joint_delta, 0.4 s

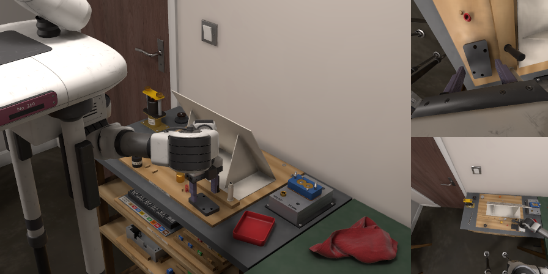R joints 89 106 -105 136 -90 68 -36, 540 -138 59, 0 0 -100, 99 -16 0, 68. Torso joints 668. Base. Camera -409 -1055 1018, 63 60 -50, 69 -72 0

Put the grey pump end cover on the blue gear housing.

R489479458493456485511500 B500500500
